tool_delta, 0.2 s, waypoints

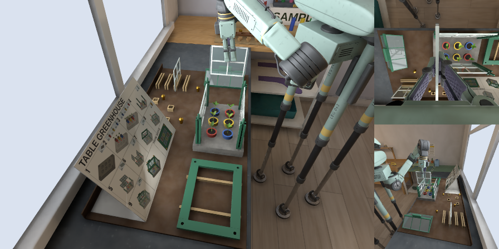R 160 448 850, 17 99 -3, -19 0 -98, 3. Base. Camera 750, -2 69 72, 100 2 0

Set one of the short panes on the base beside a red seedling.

R496500515500500500497
